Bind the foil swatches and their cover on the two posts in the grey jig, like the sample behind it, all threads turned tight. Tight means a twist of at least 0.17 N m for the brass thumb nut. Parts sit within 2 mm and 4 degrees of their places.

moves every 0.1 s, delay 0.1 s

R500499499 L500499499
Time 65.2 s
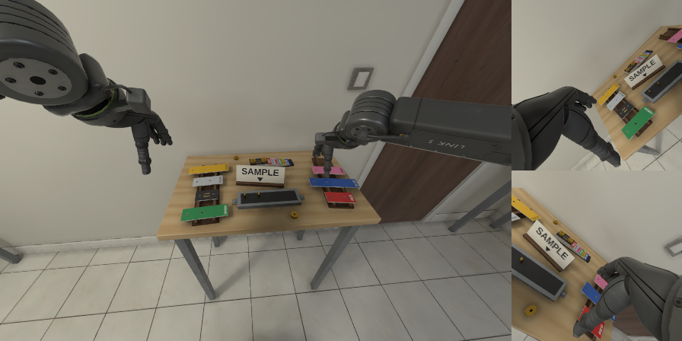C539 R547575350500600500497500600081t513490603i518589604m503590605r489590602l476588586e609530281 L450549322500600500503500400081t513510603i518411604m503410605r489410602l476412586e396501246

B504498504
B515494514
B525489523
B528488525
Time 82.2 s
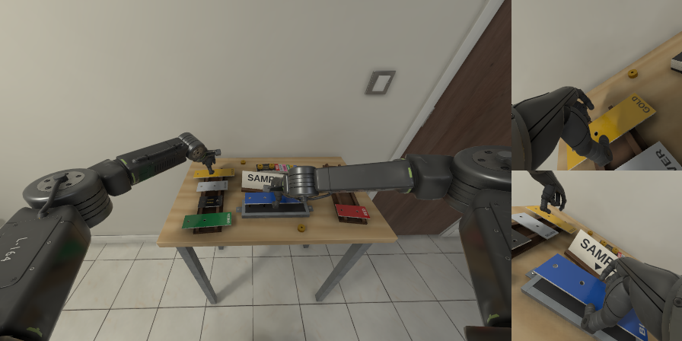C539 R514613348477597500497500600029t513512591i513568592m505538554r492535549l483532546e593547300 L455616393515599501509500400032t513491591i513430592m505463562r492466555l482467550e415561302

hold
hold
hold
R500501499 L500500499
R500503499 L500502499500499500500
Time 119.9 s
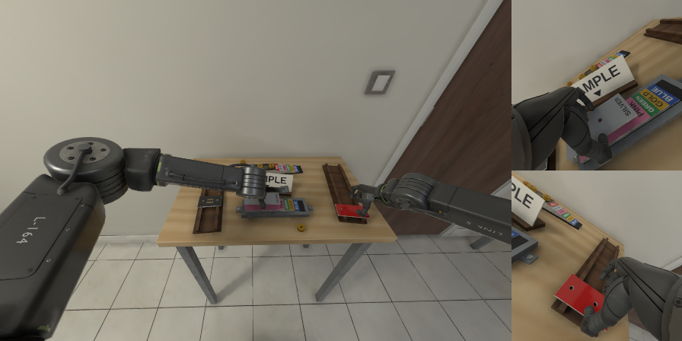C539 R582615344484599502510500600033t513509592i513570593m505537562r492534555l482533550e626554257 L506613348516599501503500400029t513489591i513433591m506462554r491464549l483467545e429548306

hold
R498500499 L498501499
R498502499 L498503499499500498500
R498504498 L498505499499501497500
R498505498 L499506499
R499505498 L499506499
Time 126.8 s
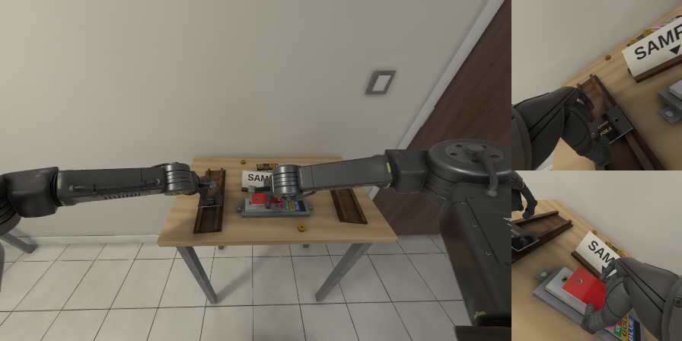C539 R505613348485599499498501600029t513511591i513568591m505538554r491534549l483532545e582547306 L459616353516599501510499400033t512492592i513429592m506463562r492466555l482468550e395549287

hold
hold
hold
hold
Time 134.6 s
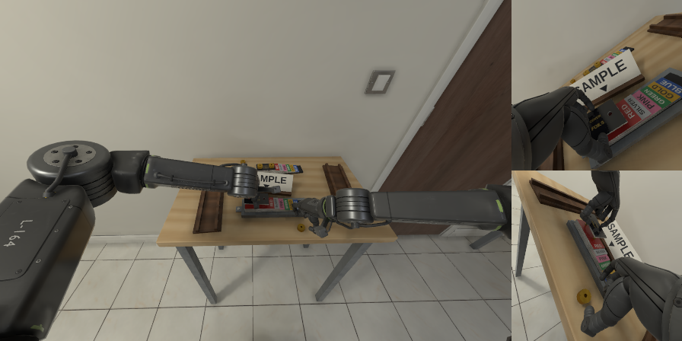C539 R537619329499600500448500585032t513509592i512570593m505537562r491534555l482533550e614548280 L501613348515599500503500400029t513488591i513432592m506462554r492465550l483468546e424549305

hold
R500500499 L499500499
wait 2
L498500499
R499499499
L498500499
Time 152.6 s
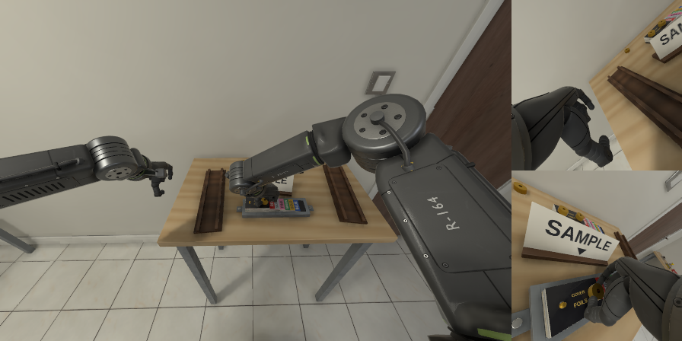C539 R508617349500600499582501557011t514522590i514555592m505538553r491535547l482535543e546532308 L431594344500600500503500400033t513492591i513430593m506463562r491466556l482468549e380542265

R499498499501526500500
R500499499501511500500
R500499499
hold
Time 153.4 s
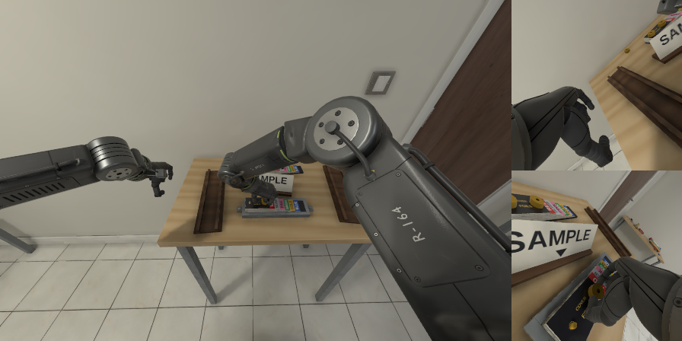C539 R507617348501600500598499521011t514523590i514556592m505538553r491536547l482535543e534531305 L431594344500600500503500400033t513492591i513430593m506463562r491466556l482468549e380542265

R501500499500457500500t500498500i500501500r500499500e537498506
R501500499500443501500t500497500i500502499
R501499499500435501500t500497500i500502499e550492503
R500499498500432501500t499496500i499503499e562503504
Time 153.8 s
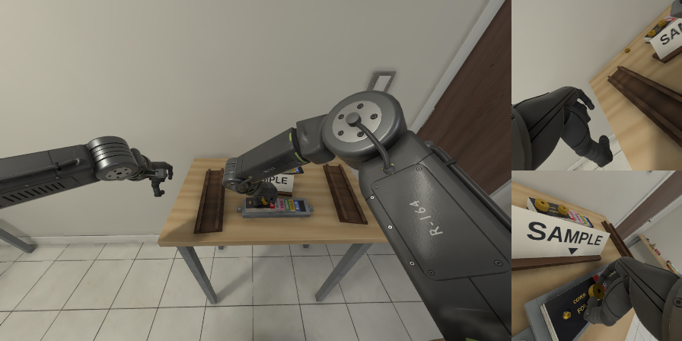C539 R508617349501600500580500560015t514520591i514558592m505538553r492535547l482535543e545529306 L431594344500600500503500400033t513492591i513430593m506463562r491466556l482468549e380542265

R499498498500431501500i500502500e573513503
R500499498500431501500t500499500i500502500m500499503r500500503l500499503e572518500
R501499499500431501500t500501500m500499506r500499503e570519495
R501499498500430501500m500498506r500499506l500498505e565520491
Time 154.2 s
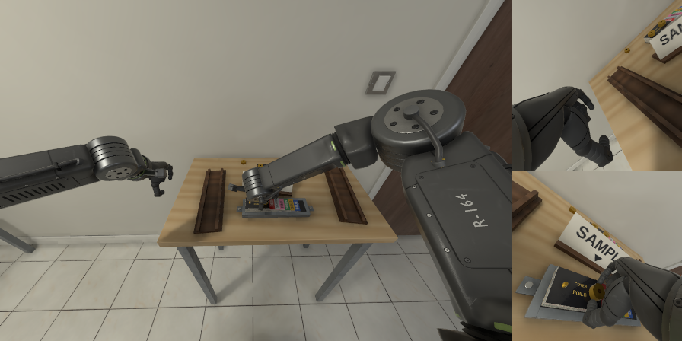C539 R507617349501600499520501598019t513517591i514560592m505537554r492535549l482534544e566532307 L431594344500600500503500400033t513492591i513430593m506463562r491466556l482468549e380542265

R501499498500431501500m500500505e558519489
R502499498501434501500m500500504l500500502e546517489
R502499499501437501500r500500502l501500501e529507491
R502499500501451502500i500499500r500500502l501500501
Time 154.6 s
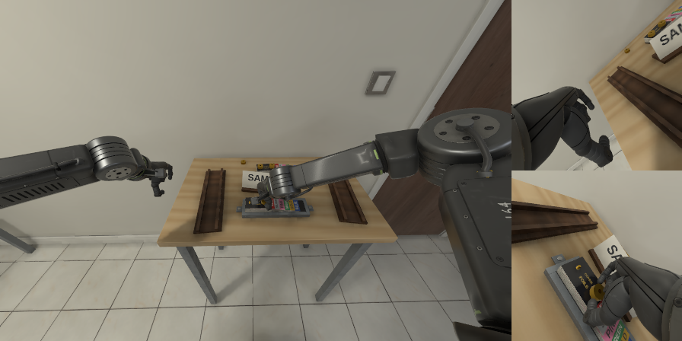C539 R507617348502600498457502590018t513518591i514561592m505536560r492534553l482533548e579536305 L431594344500600500503500400033t513492591i513430593m506463562r491466556l482468549e379542265

R501498502501469502500l501499502
Rl500500501
Rl500500501
hold
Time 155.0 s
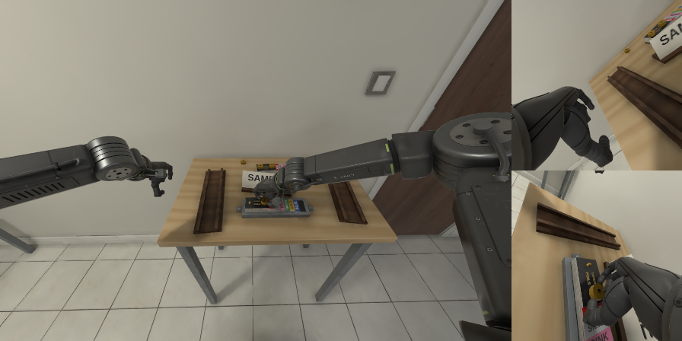C539 R507617348501600500423501564017t513518591i514560592m505536562r492534555l482533550e583536303 L431594344500600500503500400033t513492591i513430593m506463562r491466556l482468549e379542265

R501499499
hold
Rt501500500i500499500
Rt501505500i500495500
hold
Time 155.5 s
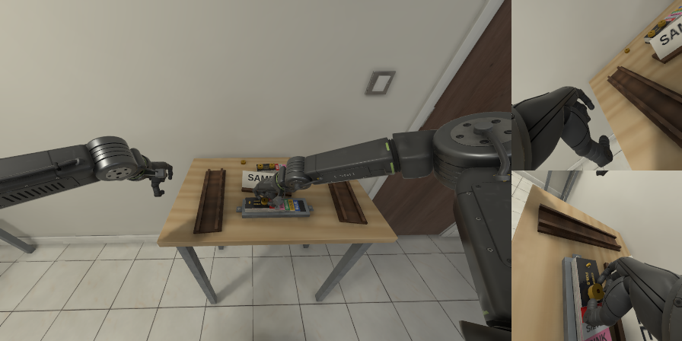C539 R507617348501600500423501564017t513519591i514560592m505536562r492534555l482533550e583536303 L431594344500600500503500400033t513492591i513430593m506463562r491466556l482468549e379542265

Ri501495500
Rt500499500i500499500
Rt500501499i501497499
Rt500504498i501495497m500500498r500500498l500500498
Rt500506498i501493497m500500497l501500498
R501499499r500500497
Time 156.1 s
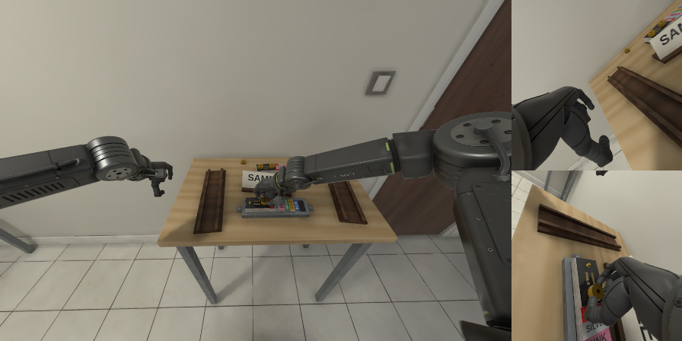C539 R507617348501600500423501564011t514522590i515555591m505536560r492534554l482533548e583536303 L431594344500600500503500400033t513492591i513430593m506463562r491466556l482468549e380542265

Rt501506498i501493498m500500497l501500498
Rm500500497r500500498
Rr500500498l500500498
Ri501493497m500500497r500500498l500500498
R501500498500511500500e503508501
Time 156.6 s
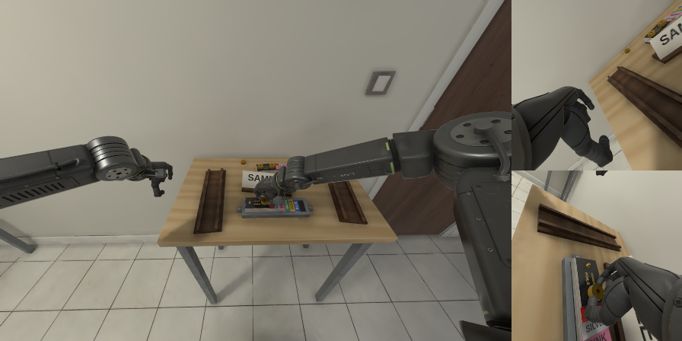C539 R507617348501600500423501564011t515522590i515555592m505536556r492533551l483533546e583536303 L431594344500600500503500400033t513492591i513430593m506463562r491466556l482468549e379542265

R501500498500528500500m500500498r500500498l500500498
R501500499500546500500
R500499500501559500500m500501498r500501498l500501499
R500499500502566501500
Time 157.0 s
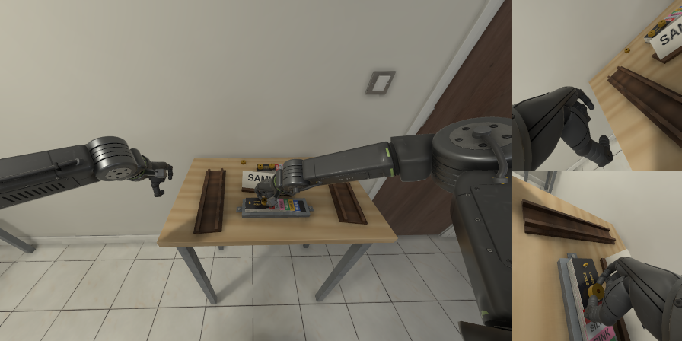C539 R507617348502600498444503583011t514523590i514555591m505536554r492533549l482533544e582540304 L431594344500600500503500400033t513492591i513430593m506463562r491466556l482468549e379542265

R500499500503570501500e460505515
R500499500503571500500e444491514
R500499499502571499500r500501499l500501499e429480511
R500499499501571499500e421473505
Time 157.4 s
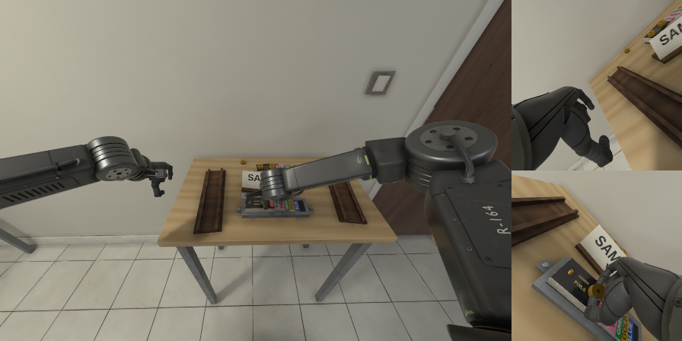C539 R507617349500600498504502600011t514523590i514555591m505537553r492534548l482534544e573540308 L431594344500600500503500400033t513492591i513430593m506463562r491466556l482468549e379542265

R501499499501571498500e417472498
R501499499501571498500e422482495
R501499499501571498500r499501499e425490491
R500499499501563499500e434496489
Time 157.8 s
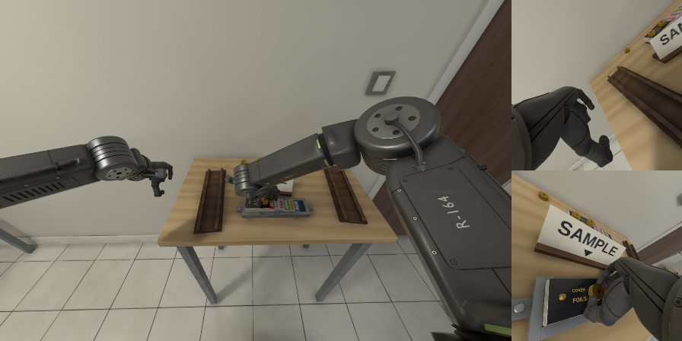C539 R508617349500600498571501571011t515523590i514555591m505537553r492535548l482535543e550532308 L431594344500600500503500400033t513492591i513430593m506463562r491466556l482468549e380542265

R500498499502544500500
R499498499 L502499499
R500498499501510500500
hold
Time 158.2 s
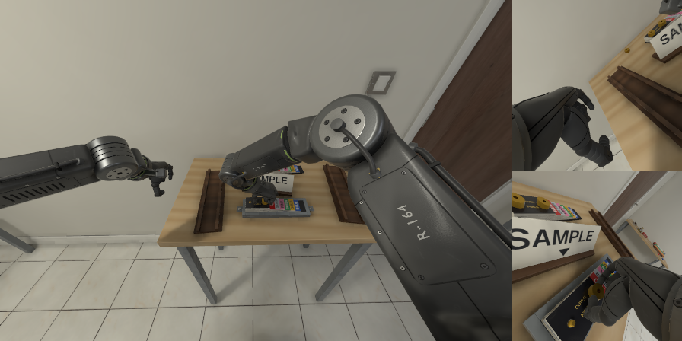C539 R508617349500600500597500522011t514523590i514555592m505537553r491536547l482535543e534531305 L431594344500600500503500400033t513492591i513430593m506463562r491466556l482468549e380542265

hold
hold
R500499499500498500500t500503499i501495498
R500499499500493500500t500501500i500499500
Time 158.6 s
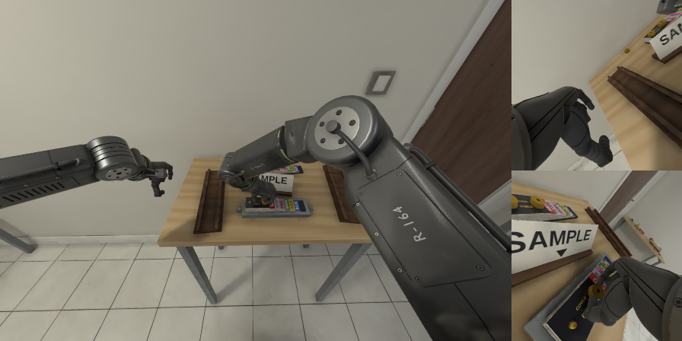C539 R508617348500600500598500521011t514523590i514555592m505537553r491536547l482535543e534531305 L431594344500600500503500400033t513492591i513430593m506463562r491466556l482468549e380542265

R501499499500476500500t500499500i500501500e520499504
R501499499500457500500t500498500i500501500e537499507
R501499499500442501500t500497500i500502500
R501499499500435501500t500497500i500502500e550492503
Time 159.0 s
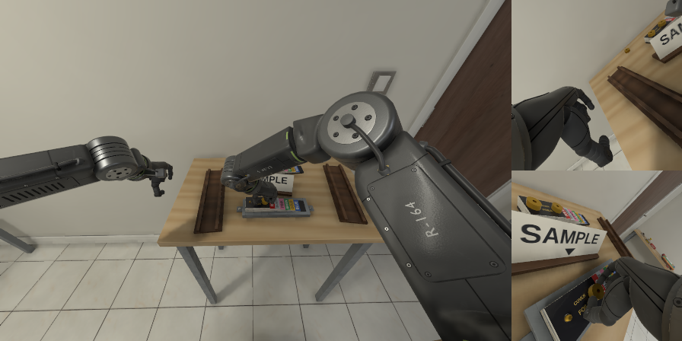C539 R508617349501600499589500546013t514521590i514557592m505537553r491536547l482535543e538530306 L431594344500600500503500400033t513492591i513430593m506463562r491466556l482468549e380542265

R500499498500432501500t499497500i499503499e562504504
R500499498500431501500e571514503
R500499498500431501500i500501500m500499504r500498502l500498502e573516499
R500499499500431501500m500499506r500498505l500498504e570520495
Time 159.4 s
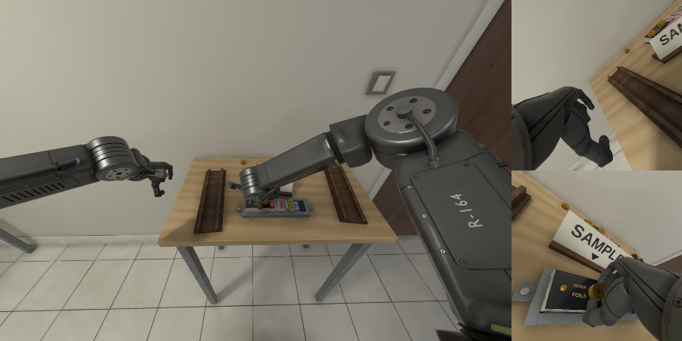C539 R507617349501600499528501596018t514518590i514560591m505537553r491535547l482534543e561531307 L431594344500600500503500400033t513492591i513430593m506463562r491466556l482468549e380542265

R501499498501431501500m500499507r500499504l500499503e565520491
R501499498501431501500m500500505r500500503l501500502e557520489
R502499499501434501500m500500504l501500501e545517489
R503500499500437501500r500500502l500500501
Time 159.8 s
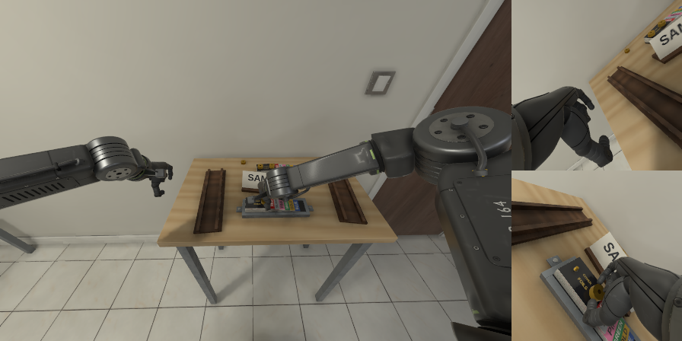C539 R507617348502600499457502590018t514518590i514560592m505536561r491534552l482533547e579536305 L431594344500600500503500400033t513492591i513430593m506463562r491466556l482468549e379542265

R502499500501451502500l500500501
R501497502501469503500r500500502l500500501
Rr500500502l501500501
Rl501500501
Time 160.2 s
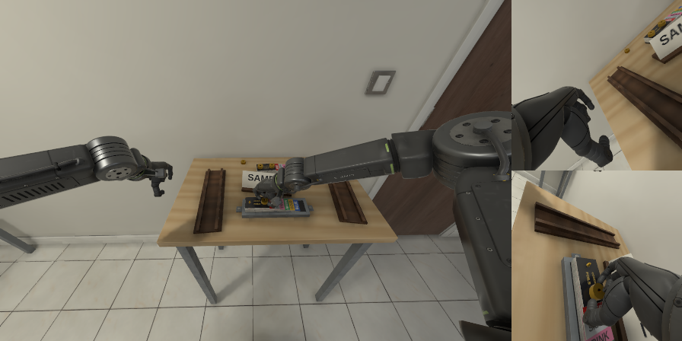C539 R507617348501600499424501565018t514518590i514560592m505536562r491534553l482533548e582536303 L431594344500600500503500400033t513492591i513430593m506463562r491466556l482468549e379542265

Rr500500502l500500501
Rl500500501
Rl500500501
Ri500499500
Rt501505500i501495500
R500501499
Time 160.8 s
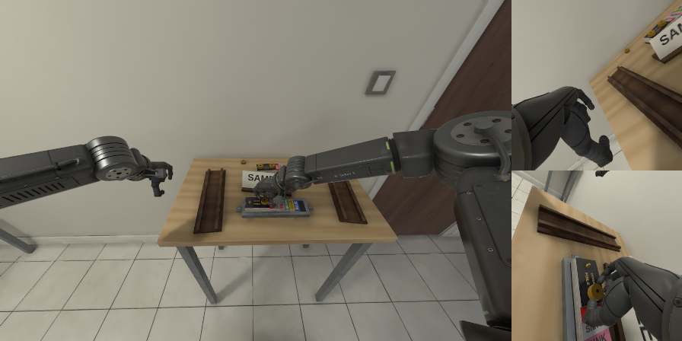C539 R507617349500600499423500563018t514518590i514560592m505536562r491534556l482533549e583536303 L431594344500600500503500400033t513492591i513430593m506463562r491466556l482468549e379542265

Ri501495500
Rt500499500i500499499
Rt500501499i500497498r500500499
Rt500504498i500495497m500500498r500500497l501500498
R501500498500511499500t501506498i501494498m500500497e504510501
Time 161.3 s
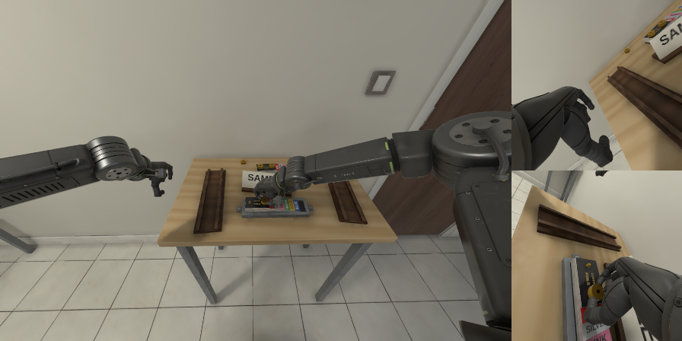C539 R507617349500600499423500563012t514521590i515555591m505536562r491534555l482533549e582536303 L431594344500600500503500400033t513492591i513430593m506463562r491466556l482468549e380542265

R501500498500528499500t500505498
R501500499501546499500t501506498i501493498m500500497r500500498l501500498
R501499500502559500500m500500497r500500498
R500499500502566501500r500500498l500500498
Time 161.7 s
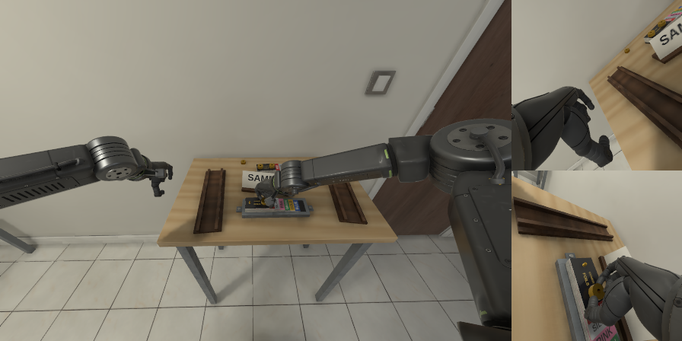C539 R507617348502600498451503587011t514523590i515555591m505536558r492534552l483533546e582540304 L431594344500600500503500400033t513492591i513430593m506463562r491466556l482468549e379542265

R500499500502569501500m500500497r500500498l500500498e461506515
R500499500502570500500e443493515
R500499500502571499500m500500497r500500498l500501498e430479511
R500500499502571499500e421472505
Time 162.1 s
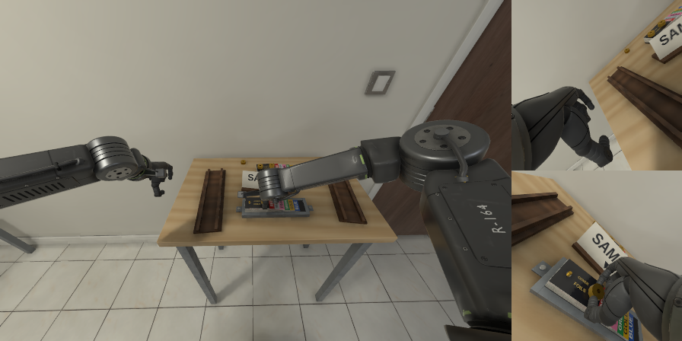C539 R507617349500600498521502598011t514522590i514555591m505536555r492534550l482533544e568539309 L431594344500600500503500400033t513492591i513430593m506463562r491466556l482468549e379542265

R501500499502571498500e417471498
R501499500501571498500m500501499r500501498l500501499e422482495
R501499499501571498500e425489491
R500499499501563499500e434495489
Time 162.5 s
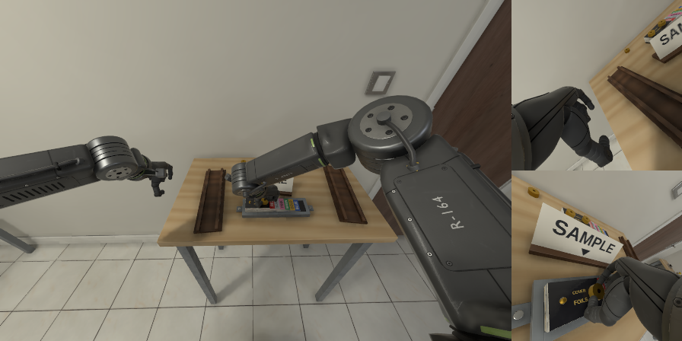C539 R508617349500600499576501565011t514523590i514555591m505537553r492534548l482534543e551533309 L431594344500600500503500400033t513492591i513430593m506463562r491466556l482468549e380542266

R500499499501544500500
hold
R500499500501510500500
hold
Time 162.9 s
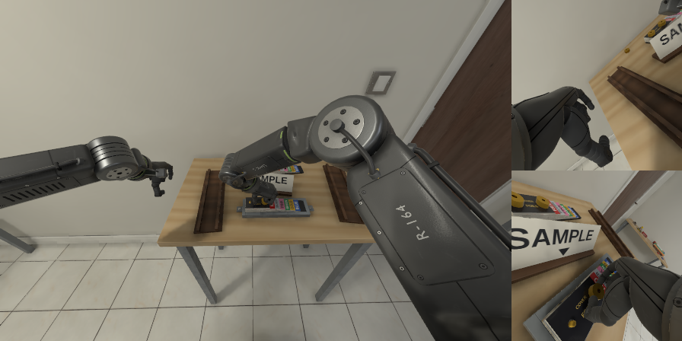C539 R507617349500600499597500523011t514523590i514555592m505537553r492535548l482535543e535531306 L431594344500600500503500400033t513492591i513430593m506463562r491466556l482468549e380542265

R500499499t501504499i501493498m500501500r500501499
Rt501502499i501495499
Rt500501499i500497499r500501500
R500499499500498500500t500500499i500499500m500499500r500499501
R501500499500489500500t500499500i500501500e508500502
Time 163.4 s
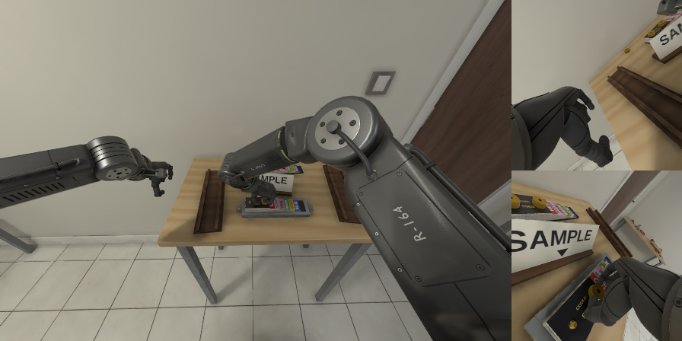C539 R507617349500600500598500522012t514523590i514556592m505538553r492536547l482535543e534531305 L431594344500600500503500400033t513492591i513430593m506463562r491466556l482468549e380542265

R501500499500470500500t500498500r500499500e526500506
R501500499500453500500t500497500i500502499e539496506
R501499499500440501500t500497500i500502499
R500499499500434501500t500497500i500503499e553494502
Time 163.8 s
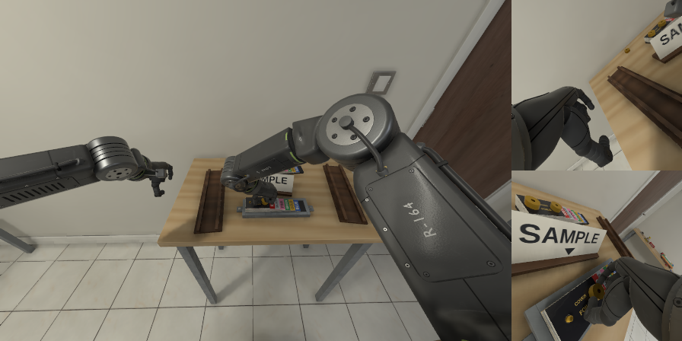C539 R508618349501600499586499551015t514520590i514558592m505537553r492534547l482535543e543530307 L431594344500600500503500400033t513492591i513430593m506463562r491466556l482468549e380542265

R500499498500432501500i500502500e566509504
R500499498500432501500m500500503r500500502l500499502e572516502
R500498498500432501500m500500505r500499503l500498505e570516498
R501498499500431501500t500501500m500500507r500501505l500499503e566516493
